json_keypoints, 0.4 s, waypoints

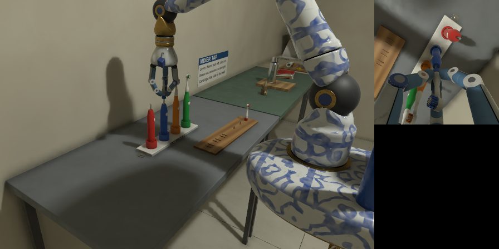R 556 12 990, 0 2 -100, 100 -1 0, 8, tips 0 -13 146, 11 7 146, -8 5 146. Base. Camera 40 739 1274, 46 -79 -41, -86 -51 4
{"arm": {"points": [555.5, 9.7, 1109.9, 542.1, 11.9, 989.9, 569.7, 11.6, 990.0], "thumb": [0.0, -12.8, 145.7], "index": [11.3, 6.5, 146.2], "middle": [-8.4, 4.5, 146.1]}, "base": [0.0, 0.0, 0.000]}

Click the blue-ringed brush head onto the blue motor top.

{"arm": {"points": [555.5, 9.7, 1089.5, 546.0, 11.9, 969.5, 566.0, 11.6, 969.6], "thumb": [0.0, -6.7, 143.0], "index": [1.9, 0.4, 141.2], "middle": [0.9, 1.7, 141.6]}}
